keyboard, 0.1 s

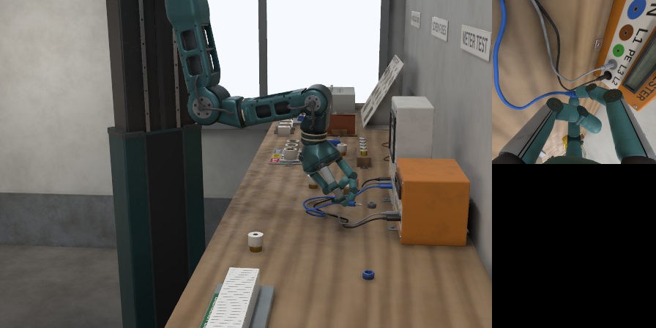R 219 468 1431, 47 81 -34, 62 -58 -52, 19, tips 0 29 105, 10 6 149, -11 6 149. Base. Camera 1398, 0 25 97, 100 2 0

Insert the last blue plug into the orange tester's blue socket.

> d10 f1 w12 q4 x4
